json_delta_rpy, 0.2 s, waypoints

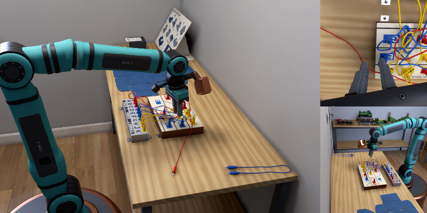R 561 -32 937, 11 0 -99, -3 100 0, 22. Camera 20 -981 1604, 37 78 -51, 90 -43 1

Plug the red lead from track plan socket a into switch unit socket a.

{"arm": {"position": {"x": -23.5, "y": -51.1, "z": -8.8}, "rotation": {"roll": -0.6, "pitch": 11.6, "yaw": 17.0}}}
